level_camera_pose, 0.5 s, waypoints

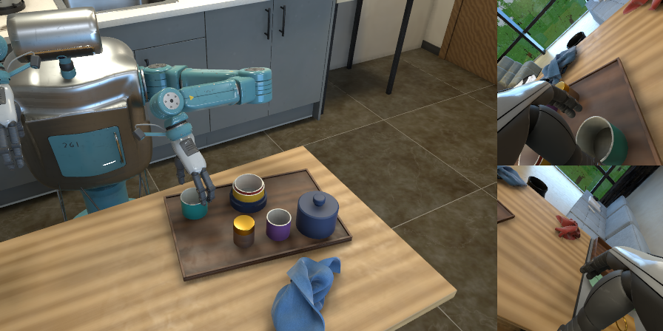R -494 575 781, 0 100 0, 31 0 -95, 96, tips 15 -12 123, 21 106 124, 4 106 125. L -130 737 830, 0 100 0, -67 0 74, 84, tips 15 2 124, 21 -97 126, 4 -97 125. Base. Camera 823, 1 62 78, 100 -1 0
R376644445500600500531500405096t500500500i500500500m500500500 L468684457500600500433500574084t500500500i500500500m500500500 B500500500

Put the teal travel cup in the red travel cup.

L467689458500600500433500574068t500491500i500506500m500510500
